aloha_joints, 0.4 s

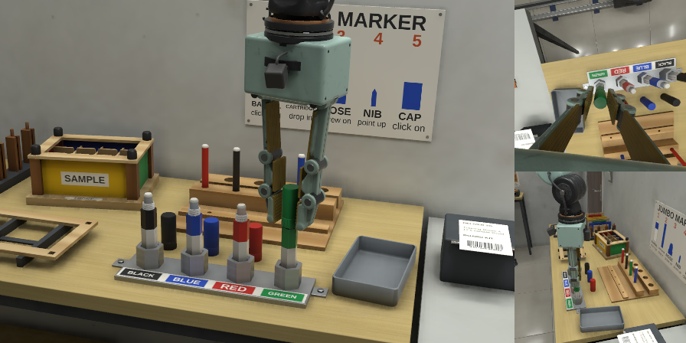R joints 30 44 94 0 42 167, 751 -416 129, 0 0 -100, 30 95 0, 33. Torso joints 144. Camera -163 -594 508, 92 23 -33, 25 -97 2
[0.524, 0.770, 1.639, 0.006, 0.732, 2.916, 0.19, 0.144]

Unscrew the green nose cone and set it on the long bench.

[0.525, 0.770, 1.639, 0.006, 0.732, 2.917, 0.00, 0.144]
